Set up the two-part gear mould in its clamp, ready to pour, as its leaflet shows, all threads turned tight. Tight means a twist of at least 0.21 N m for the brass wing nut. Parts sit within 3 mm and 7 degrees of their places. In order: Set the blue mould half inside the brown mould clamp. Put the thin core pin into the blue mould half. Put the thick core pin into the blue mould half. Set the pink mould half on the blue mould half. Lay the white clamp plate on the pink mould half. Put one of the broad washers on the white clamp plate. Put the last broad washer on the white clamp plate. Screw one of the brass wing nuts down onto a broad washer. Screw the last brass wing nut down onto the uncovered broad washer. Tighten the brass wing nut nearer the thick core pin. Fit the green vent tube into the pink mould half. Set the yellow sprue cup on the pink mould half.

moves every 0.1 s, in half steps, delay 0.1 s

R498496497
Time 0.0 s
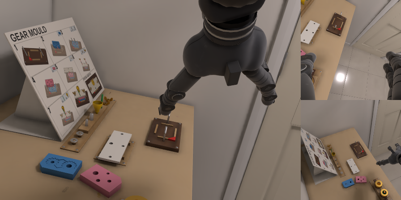C522 R536543361523575562594467504153t500408677i515590678m485590678e600411303

B500499501
B502495503
R501498497 B503490506
B505484509
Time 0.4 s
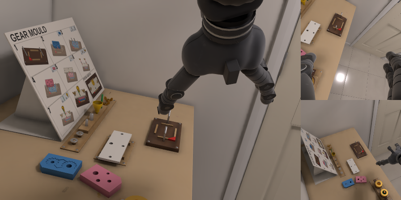C522 R535542361523575562594467505153t500408677i515590678m485590678e600411304

B506480512
B508475516
B510470518
B512465521
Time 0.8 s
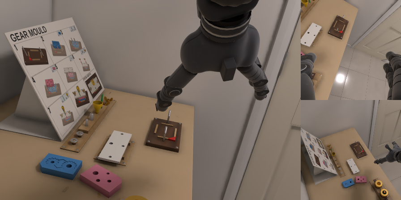C522 R534543366520575563594467508153t500408677i515590678m485590678e602411311

B513461524
B514458526
B515455527
B516452529
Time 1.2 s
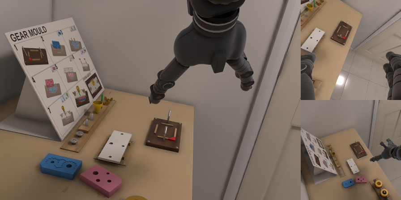C522 R531543376516575564593467515153t500408677i515590678m485590678e602411325

B517448532
B518446533
B519444534
B520443534
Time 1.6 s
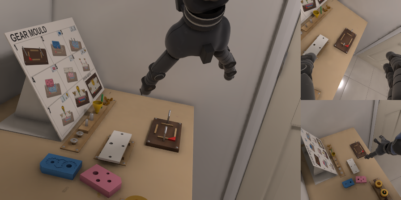C522 R525543388510575565591467524153t500408677i515590678m485590678e601411343

B520442535
B520442536
B520442536
B520442536
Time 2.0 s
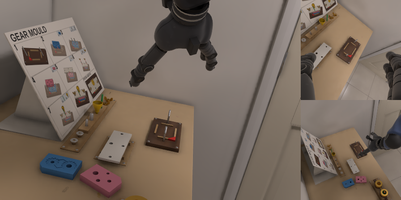C522 R518543400503575566589467533153t500408677i515590678m485590678e598411363

B520443535
B519445533
B518447532
B517449531
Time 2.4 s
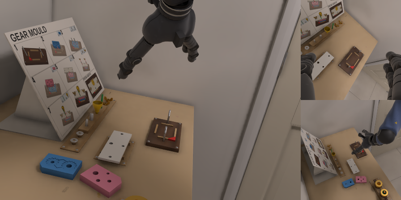C522 R510543412496575566585467542153t500408677i515590678m485590678e593411384

B516452530
B515455528
B514458526
B513462523
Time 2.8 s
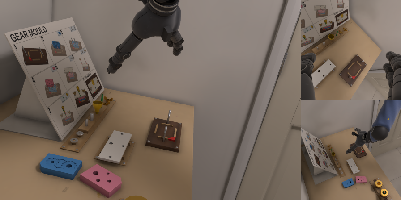C522 R502543421490575565581467549153t500408677i515590678m485590678e587411400

B511466520
B510470518
B508475515
B506481512
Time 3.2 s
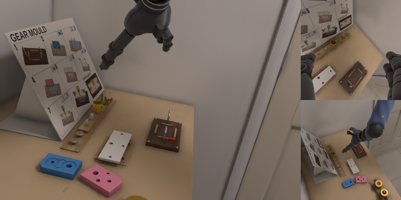C522 R496543427487575565578467554153t500408677i515590678m485590678e582411412

B505486509
B503490506
hold
hold
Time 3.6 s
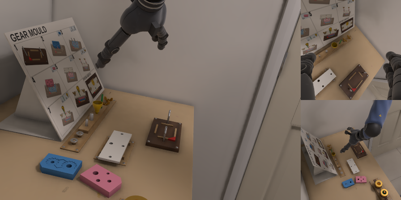C522 R494543429485575564576467556153t500408677i515590678m485590678e580411417

hold
hold
hold
R496496491496510508500t500502500i500498500m500498500
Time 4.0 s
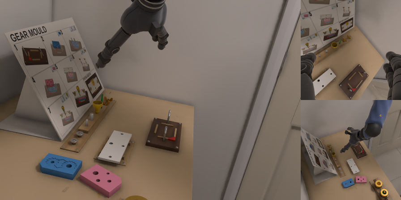C522 R494543429485575565576467556153t500408677i515590678m485590678e580411417

R490496478488522515500t500511500i500489500m500489500
R480506463479536526500t500512500i500488500m500488500
R474518453473552535500t500510499i500489499m500489499
R469528446470564539500t500508499i500490499m500490499
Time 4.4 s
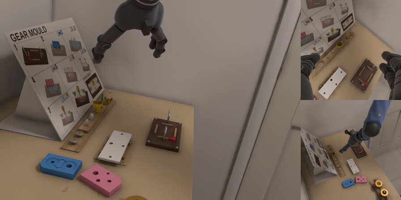C522 R491544424486580559590485541137t500419677i515579679m485579679e580413418

R464534442468570538500t500506500i500489500m500489500e479552516
R466538441466572536500t500506500i500488500m500488500e479554516
R467536443467574534500t500507500i500488500m500488500e482558519
R468536440468576531500t500507500i500488500m500488500e477536501
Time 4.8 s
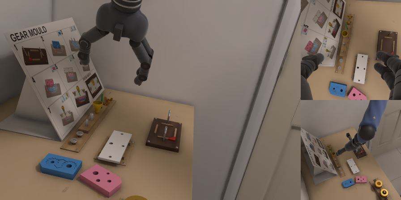C522 R484552411490589544598515490115t500428677i515565678m485565678e575422421

R466536441468578528500t500508500i500488500m500488500e475532495
R465534439469580523500t500508500i500488500m500488500e475548502
R466538441469582518500t500509500i500488500m500488500e477568513
R465538444469582515500t500509500i500495500m500495500e477572513
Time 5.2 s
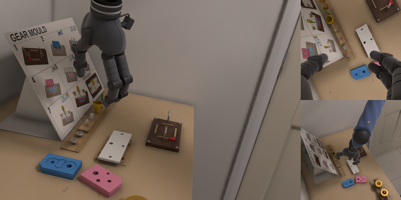C522 R476560399494596528571523434091t500437677i515551678m485551678e570430421

R467538443473582513500t500510500i500495500m500495500e477568508
R466538441472584509500t500510500i500497500m500497500e471548493
R467542443474582505500t500511500e471552493
R473550451479570502500t500504500i500495500m500495500e476566499
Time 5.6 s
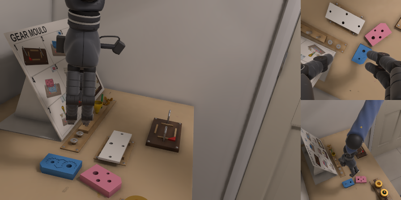C522 R469570387499600509517510402073t500449677i515545678m485545678e564442421

R479558461484554501500t500502500i500499500m500499500
R489556479491530501500t500504500i500497500m500497500
R497544492t500502500i500501500m500501500
R501524497
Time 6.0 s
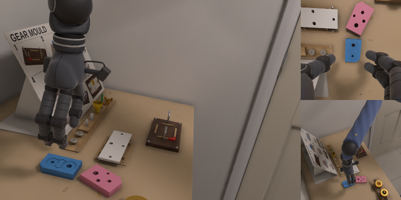C522 R465582380500600500484500401065t500454677i515542678m485542678e560455421

hold
hold
hold
hold
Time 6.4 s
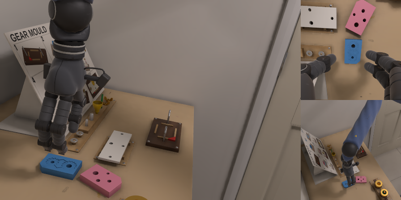C522 R465584380500600500485500401066t500455677i515543678m485543678e559458421

hold
hold
R502496496
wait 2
R501496497
hold
R499506496
R497526495
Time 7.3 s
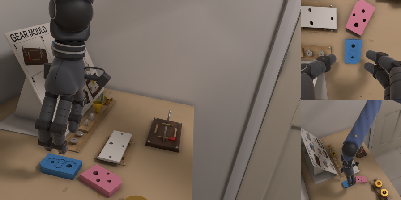C522 R465584380500600500485500401066t500455677i515543678m485543678e559457421

R495546492
R493562490
R495562492e482538488
R498550494e486530490
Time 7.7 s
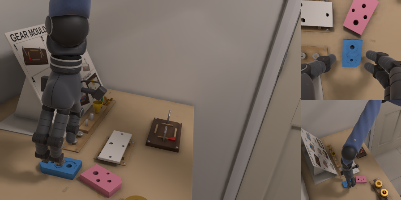C522 R464593379500600500485500401066t500455677i515543678m485543678e557464420

R499526496e492524496
R503510498
R502502499
hold
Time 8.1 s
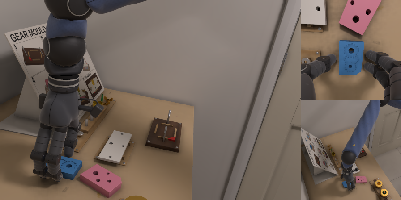C522 R464600378500600500485500401066t500455677i515543678m485543678e555468419

hold
Rt500505500i500495500m500495500
R501496497
Rt500505500i500495500m500495500
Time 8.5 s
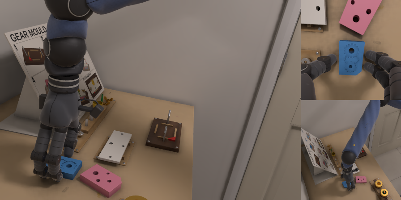C522 R464601378500600500485500401062t500457677i515541678m485541678e555468419

Rt500505500i500495500m500495500
Rt500505500i500495500m500495500
Rt500506500i500495500m500495500
Rt500501500i500499500m500499500
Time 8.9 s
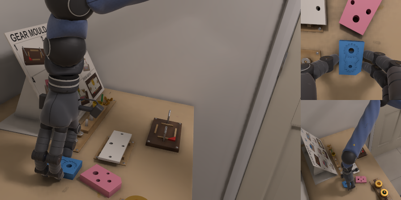C522 R464600378500600500485500401051t500462677i515536678m485536678e555468419

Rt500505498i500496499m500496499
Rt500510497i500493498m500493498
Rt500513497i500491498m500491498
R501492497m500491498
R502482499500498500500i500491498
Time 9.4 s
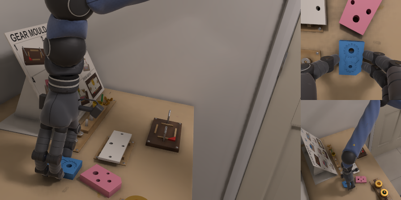C522 R464600378500600500485500401049t500464676i515535678m485535678e555468419

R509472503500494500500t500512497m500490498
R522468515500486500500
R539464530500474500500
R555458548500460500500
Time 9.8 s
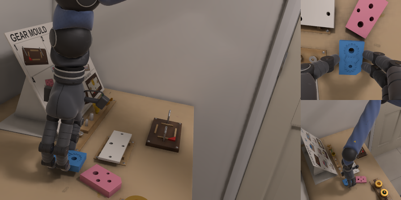C522 R467595381499600500492500400046t500466676i515534678m485534678e558465421

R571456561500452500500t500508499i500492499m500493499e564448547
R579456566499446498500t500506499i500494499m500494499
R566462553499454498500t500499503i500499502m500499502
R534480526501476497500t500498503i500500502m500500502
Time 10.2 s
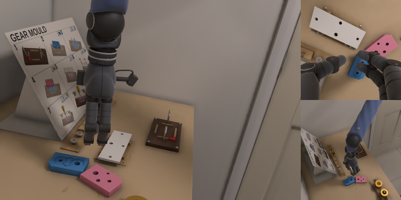C522 R482587394499600500528500404022t500479673i515523676m485523676e572454431

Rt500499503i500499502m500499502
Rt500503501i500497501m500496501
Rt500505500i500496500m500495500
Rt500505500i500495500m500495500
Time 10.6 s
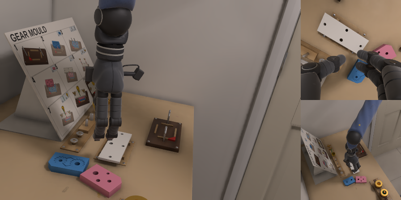C522 R483586396500600500534500406022t500478677i515522678m485522678e575451433

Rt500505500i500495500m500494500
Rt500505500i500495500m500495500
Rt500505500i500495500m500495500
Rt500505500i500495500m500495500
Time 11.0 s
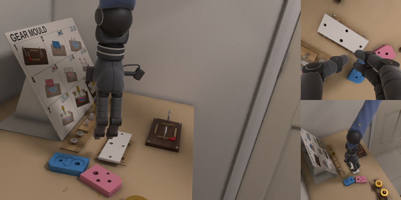C522 R484586396500600500533500406010t500484677i515517678m485515678e575451433

Rt500505500i500495500m500495500
Rt500496500i500501500m500502500
R495494492500504500500t500487500i500511500m500512500
R486492483500512500500t500478500i500520500m500520500
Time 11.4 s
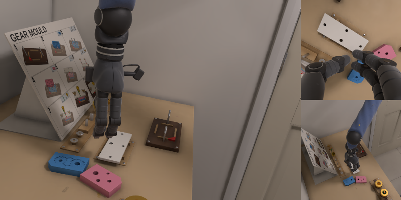C522 R484586396500600500533500406005t500486677i515514678m485513678e575451433

R469500468501524502500t500476500i500522500m500525500
R455514453501534502500t500479500i500521500m500522500
R445524445501542502500i500514500
R445530445501544502500e442544459
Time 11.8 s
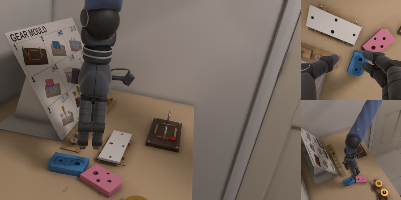C522 R476587388500600500514500401058t500459677i515538678m485539678e569454429

R460534457500534500500
R476532470500520500500
R490518488501508502500
hold
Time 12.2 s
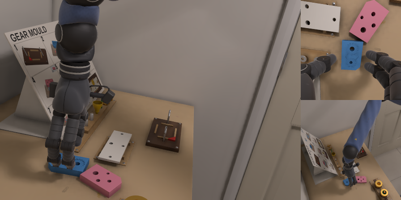C522 R468594381500600500492500400066t500455677i515543678m485543678e560462422

R502498499
hold
hold
R501504497500502500500
R499512498
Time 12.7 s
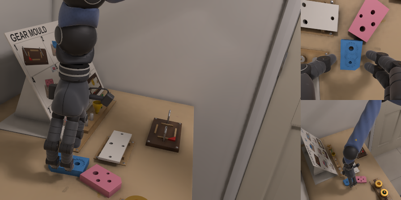C522 R468595381499600501493501400066t500455677i515543678m485543678e559463422

R499522498
R500528500
R502520499
hold
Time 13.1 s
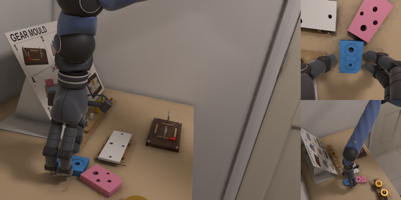C522 R468600381500600500492500400066t500455677i515543678m485543678e559466422

hold
hold
hold
Rt500505500i500495500m500495500
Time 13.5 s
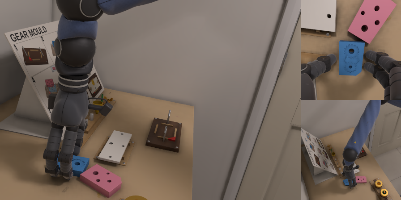C522 R468601381499600500492500400066t500455677i515543678m485543678e559467422

R501498497
Rt500505500i500495500m500495500
Rt500505500i500495500m500495500
Rt500505500i500495500m500495500
Rt500505500i500495500m500494500
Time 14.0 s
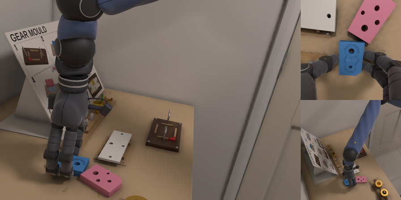C522 R468601381500600500492500400055t500461677i515538678m485538678e559467422

Rt500502500i500499500m500499500
Rt500506499i500496499m500496499
Rt500511497i500492498m500493498
Rt500513496i500490497m500490497
R501492497i500491498m500491498
R501482497t500513497i500490498m500490498
R503466501500498500500
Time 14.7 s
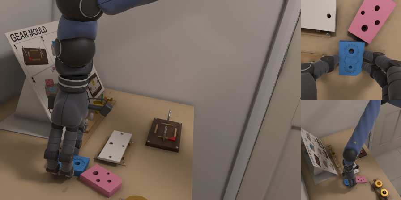C522 R468600381500600500492500400049t500464676i515535678m485535678e559467422

R508450509500492500500e512470507
R518442527500482500500e525458517
R533448557500466500500e540456529
R549462585500452500500e559460543
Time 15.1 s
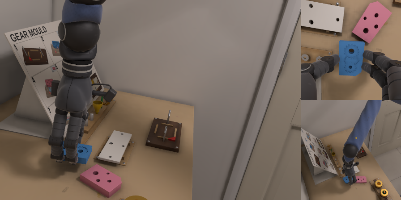C522 R470592384499600500498500400049t500464676i515535678m485535678e562460424

R555476598500444500500e562468543
R558484603500440500500e562470540
R558486603502438499500e563470538
R560486602502438499500e569488543
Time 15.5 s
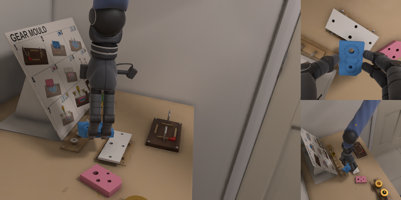C522 R480586404499600500537500407049t500464676i515535678m485535678e576451433

R561486604502438499500e571508547
R565488596500440500500e582522552
R581486581500438500500e591516551
R599488557502440499500e592496542
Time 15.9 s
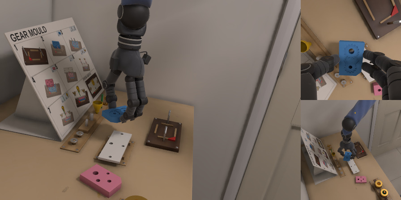C522 R493584426499600500574500433049t500464676i515535678m485535678e593451444

R611486528503444501500e594480534
R614494509502450499500e597494535
R609514503502456499500e596528537
R585534502499464498500e572540529
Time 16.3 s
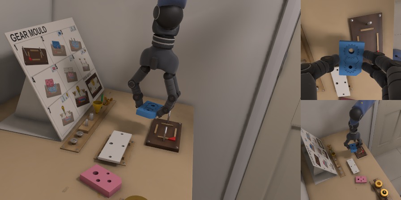C522 R516582435499600500595501468049t500464676i515535678m485535678e615448452

R549546501499480498500e533542517
R518542498501492497500e507544510
R504528495e500542507
R499510496e507530507
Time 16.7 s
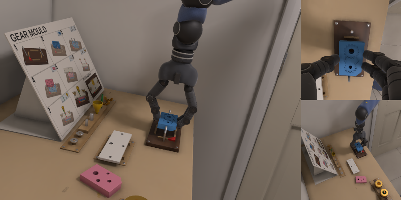C522 R528591435499600500599501486049t500464676i515535678m485535678e624457457

R502502499e505514504
hold
hold
hold
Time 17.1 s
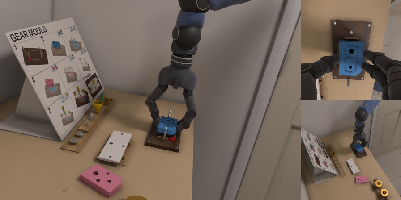C522 R528594435500600500599500485049t500464676i515535678m485535678e625460457

hold
hold
R499496496
hold
hold
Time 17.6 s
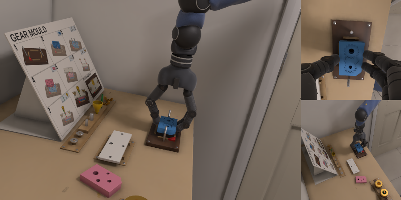C522 R528593435500600500599500485049t500464676i515535678m485535678e625460457

hold
R500504500
R499510503
R498510501
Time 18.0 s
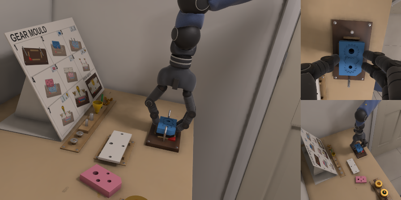C522 R528594435500600500599500485049t500464676i515535678m485535678e624460457

R499502498501500502500
hold
hold
R501496497
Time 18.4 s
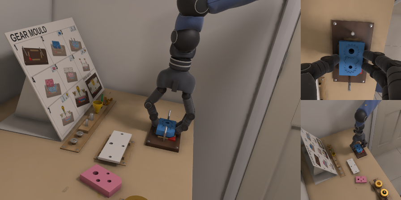C522 R528596436499600501599501485049t500464676i515535678m485535678e624461457

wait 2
R501498497
R501500497
R501504497
R499506496
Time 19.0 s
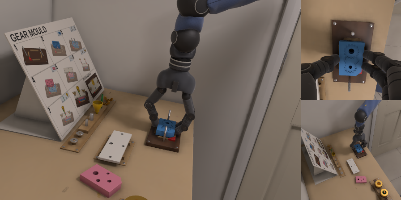C522 R528596436499600500599501485049t500464676i515535678m485535678e624462457

hold
R501498497
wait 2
Rt500506499i500495499m500495499
Rt500500499i500499500m500499500
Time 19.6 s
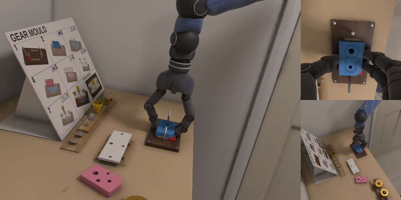C522 R528597436499600500599501485049t500464676i515535678m485535678e624462457

R501496497t500499500i500502500m500502500
Rt500498500i500503500m500503500
Rt500497500i500504500m500504500
R501492497t500495500i500505500m500505500
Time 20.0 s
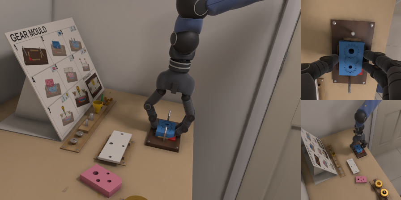C522 R528597436499600500599501485053t500462677i515537678m485537678e624462457

R501478497t500496500m500503500
R501468497i500502500m500502500
R497468495
R488474493
